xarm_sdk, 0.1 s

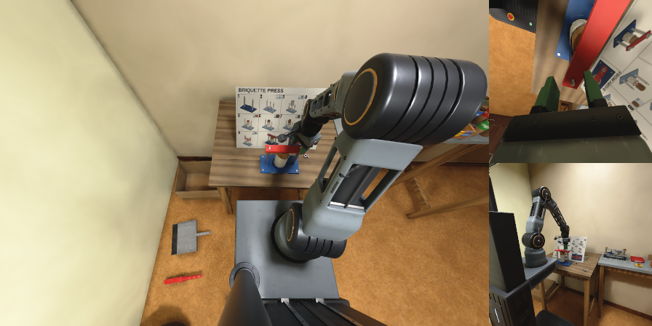R 396 -58 1010, 0 0 -100, 87 49 0, 44. Base. Head 0 62. Camera 5 166 1593, 47 0 -88, 0 -100 0
arm.set_servo_cartesian([396.0, -58.5, 1010.3, 179.9, -0.1, 119.5])
arm.set_gripper_position(393)
base.move(0.0, 0.0, 0.0)
head.move(0.0, 61.9)

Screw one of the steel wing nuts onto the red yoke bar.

arm.set_servo_cartesian([389.4, -85.2, 1020.2, 180.1, 0.1, 137.5])
head.move(-0.1, 61.8)
